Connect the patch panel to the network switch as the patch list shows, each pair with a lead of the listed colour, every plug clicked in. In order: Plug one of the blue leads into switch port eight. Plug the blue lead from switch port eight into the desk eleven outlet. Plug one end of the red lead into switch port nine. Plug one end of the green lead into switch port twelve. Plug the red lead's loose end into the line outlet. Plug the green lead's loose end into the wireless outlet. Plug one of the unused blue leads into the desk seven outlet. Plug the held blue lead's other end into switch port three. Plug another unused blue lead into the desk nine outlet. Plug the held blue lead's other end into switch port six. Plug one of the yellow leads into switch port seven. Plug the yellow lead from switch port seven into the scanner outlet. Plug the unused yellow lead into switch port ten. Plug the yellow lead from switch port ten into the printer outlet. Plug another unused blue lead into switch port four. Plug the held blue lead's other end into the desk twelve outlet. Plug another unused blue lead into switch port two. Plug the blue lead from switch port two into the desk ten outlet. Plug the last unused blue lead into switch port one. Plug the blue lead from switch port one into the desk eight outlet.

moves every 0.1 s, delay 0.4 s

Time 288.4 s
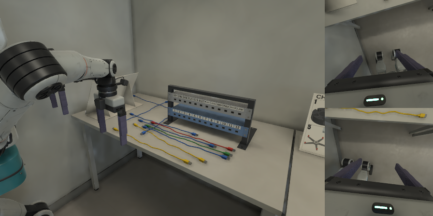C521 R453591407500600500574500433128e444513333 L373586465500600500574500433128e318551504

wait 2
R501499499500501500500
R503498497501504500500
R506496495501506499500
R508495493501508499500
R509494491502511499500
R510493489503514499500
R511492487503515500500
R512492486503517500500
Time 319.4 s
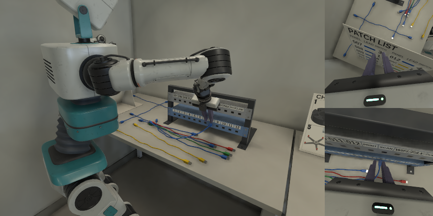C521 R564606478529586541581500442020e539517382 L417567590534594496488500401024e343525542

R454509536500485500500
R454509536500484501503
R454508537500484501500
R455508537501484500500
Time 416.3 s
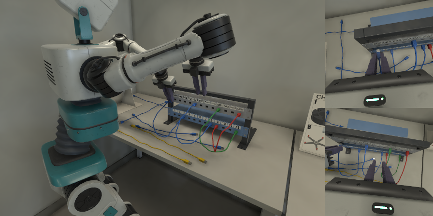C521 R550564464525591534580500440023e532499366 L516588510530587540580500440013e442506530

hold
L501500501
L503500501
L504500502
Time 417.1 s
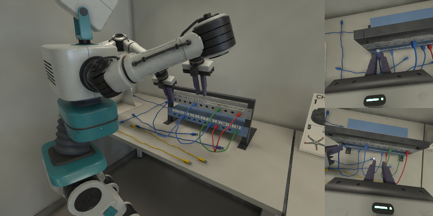C521 R550564464525591534580500440023e532499366 L517588510530587540580500440013e442506530

L503500504
L503500504
L504500506
L505500507
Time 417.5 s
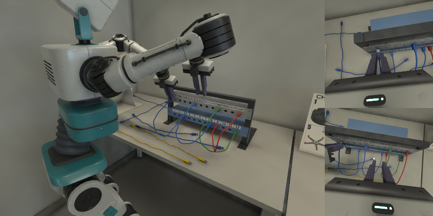C521 R550564464525591534580500440023e532499366 L518587512530587540580500440013e442507530

L505500507
L505501507501499499500
L505501508
L506501509
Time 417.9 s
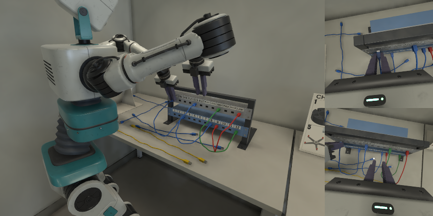C521 R550564464525591534580500440023e532499366 L519587513530587539580500440013e442507530

L506501509
L505500508
L506500510
L507501511
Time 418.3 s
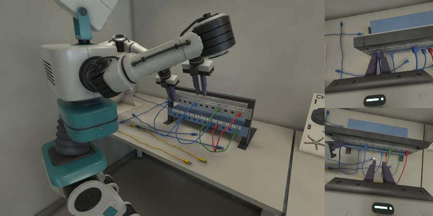C521 R550564463526591534580500440023e532499366 L520587514529587539580500440013e442508530

L501501501501500499500
hold
hold
hold
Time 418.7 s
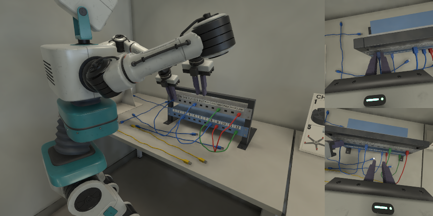C521 R550564463526591534580500440023e532499366 L520587515529588538580500440013e442508530

hold
hold
L500500501501500499500
L500500500501500499515
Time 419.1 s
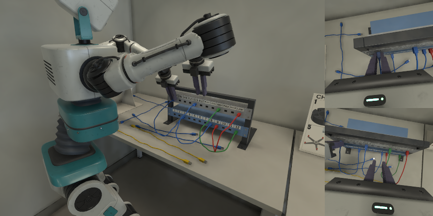C521 R550564464525591534580500440023e532499366 L520588515529587539580500440013e442508530

L500500500501500500507
hold
hold
hold
hold
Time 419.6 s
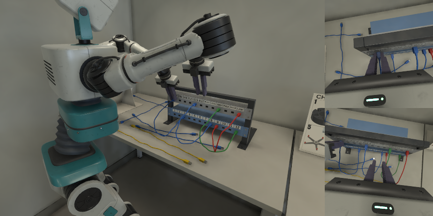C521 R550564464525591534580500440023e532499366 L520588515530587540580500440013e442508530

L499498499
L498486498
L493475496499498500500
L476477492500488500500
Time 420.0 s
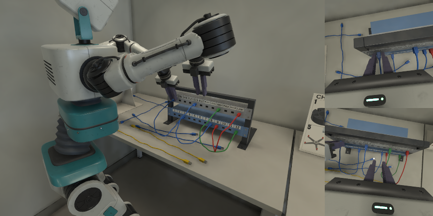C521 R550564464525591534580500440023e532499366 L520588515530586540580500440020e442507530

L460488489500477500500
L456507492500471500500
L458523497500467501500
L462531499500466501500
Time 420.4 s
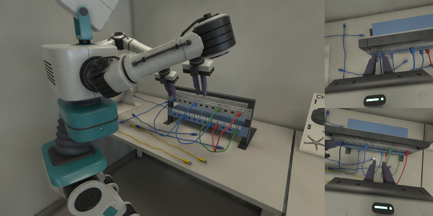C521 R550564464525591534580500440023e532499366 L517580513529587541582500443020e441504530

L466531500500466501500
L468530499500467500500
L468529499500467500503
L467530497500467500500e504518501
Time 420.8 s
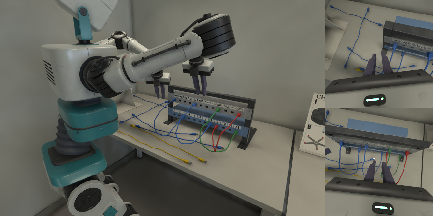C521 R550564464525591534580500440023e532499366 L499585511508587549599500485020e442503528

L466531496500467500500
L464531494500468500500
L463531492500469500500
L467525491500477500500
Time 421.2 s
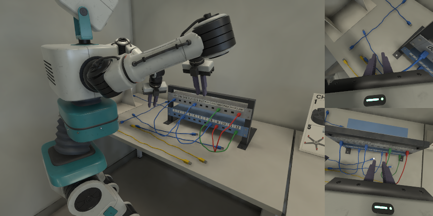C521 R550564464525591534580500440023e532499366 L484599510483587547594500535020e446512527

L475518491500485500500
L487510494
hold
hold
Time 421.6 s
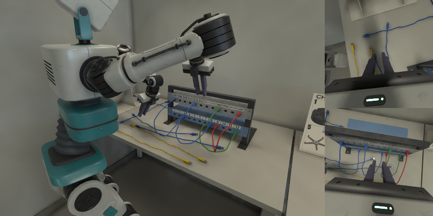C521 R550564464525591534580500440023e532499366 L469612507463587534567500574023e445521531

hold
hold
L501511501500499500503
L502521501500498500500
L501524500
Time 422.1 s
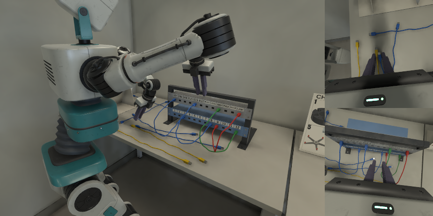C521 R550564464525591534580500440023e532499366 L464616505460587530560500580023e443524533

L501521500500499500500
L501512500500500500495
hold
hold
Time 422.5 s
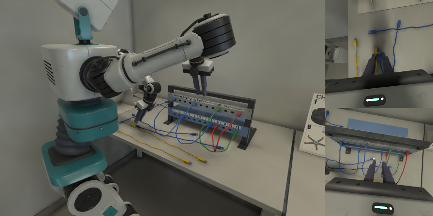C521 R550564464525591534580500440023e532499366 L464622506459587530559500581023e444527532

L500500500
hold
hold
L500501500
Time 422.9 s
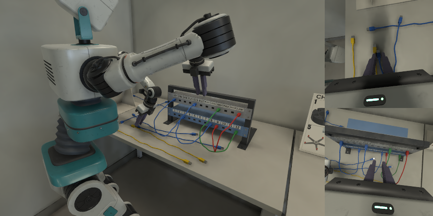C521 R550564464525591534580500440023e532499366 L464626506459586530559500581021e445531531

L500503500
L500505500
L500505499
L500504499
L500502500
hold
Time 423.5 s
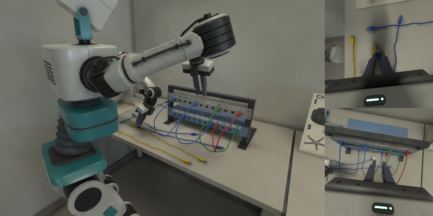C521 R550564464525591534580500440023e532499366 L464627506459586530559500581021e445531531

hold
hold
L500500500500500500479
hold
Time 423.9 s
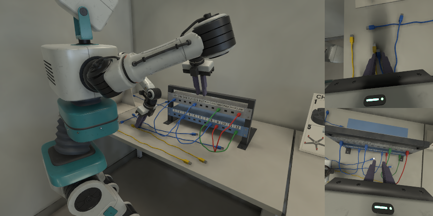C521 R550564464525591534580500440023e532499366 L464628505459586530559500581021e445532530

hold
hold
hold
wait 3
R500500500500500500510 L500490500
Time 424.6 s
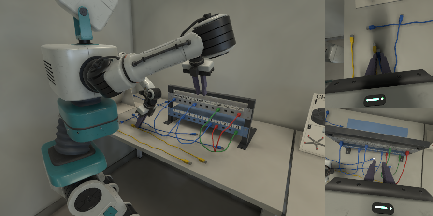C521 R550564464525591534580500440023e532499366 L464628505459586530559500581013e445532531

L499478501
L492467505
L483461510500501500500
L474460516500502501500
R498500501 L468463521500503501500
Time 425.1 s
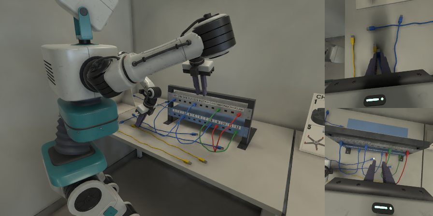C521 R550564464525591534580500440023e532499366 L464625505460587530559500581013e445531531

R488500506500501500500 L468465525500506501500
R475502513500503500500 L470465529500509501500e460472518
R463507520500510499500 L473465533500512502500
R455513524501518499500 L476465535500514502500
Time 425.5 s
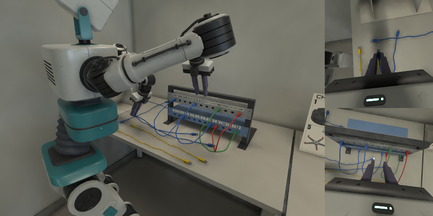C521 R550564464525591534580500440033e532499366 L456609511461587531561500579013e437520538

R453519525502524499500 L478465536500515501500
R454524523502528498500e485483573 L479465537501516500500
R455527521501530498500e476488580 L482465538501518501500
R455527521501532498500 L485467540500521501500
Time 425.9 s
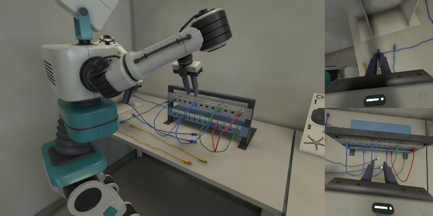C521 R538566470530590531573500431033e532495374 L443593524466587536573500569013e418508547

R454528521502532498500 L492469543500525501500
R454529521502530498500 L498471544501529501500
R456532520501527498500 L501474540501529500500
R460537518501523499500 L503479535501526500500
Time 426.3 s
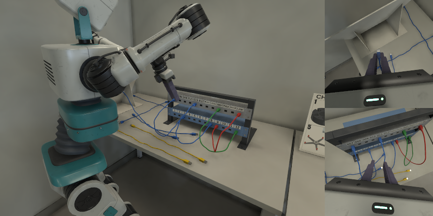C521 R518577480543589516537499407033e525488405 L435577541477587544588500547013e393502552

R470544514501515499500e474540537 L504484527501521500500
R481548509501508500500e489549524 L503489519501515501500
R491541504501503500500e500546512 L502494510501508501500
R498530501e506535503
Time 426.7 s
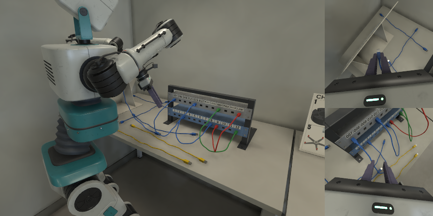C521 R498591490549587496493500400033e508496437 L434565559497587549600500507013e367508551

R500516500e505521500
R501506500e504512499
R501501500500500500500e502503499
R500500500e501499499
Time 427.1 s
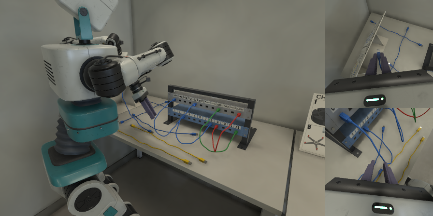C521 R490609493549586490481500402033e501516449 L435561566506587550599500488013e358513549

Re500500500
hold
hold
L500500500
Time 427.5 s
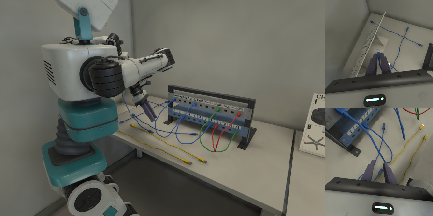C521 R491612493549586491481500402033e503522449 L435561566506587550599500488013e358513549

hold
hold
hold
hold
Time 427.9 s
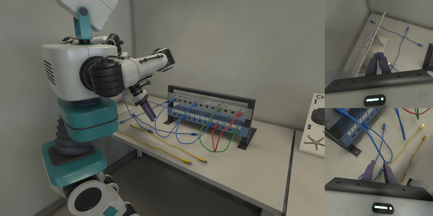C521 R491612493549586491481500402033e503522449 L435561566506587550599501488013e358512549

Re502504499
Re507517496 Le501500500
Re511529494 Le501500500
Re510532492
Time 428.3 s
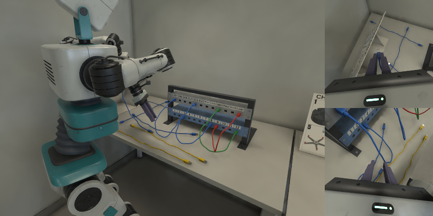C521 R491612493549586491481500402033e503522449 L435561566506587550599501488013e358512549

Re506533493
Re503534493
R500501500500500500491e500533493
R496506498500504500500e495523498
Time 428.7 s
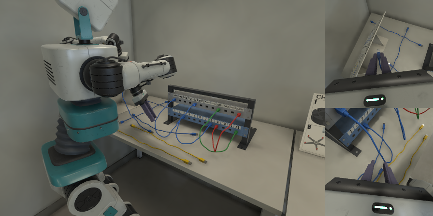C521 R490612493549587491481500402033e506529447 L435561566506587550599501488013e358512549

R490513496500510499500e489510505
R486519495500515499500e483503511 L500500500
R484522494500519500500e481507510
R488517495500515500500
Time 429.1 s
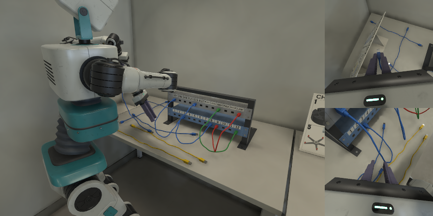C521 R490613493548587490480500402033e507543444 L435561566506587550599500488013e358512549

hold
hold
R500500500
R500500500
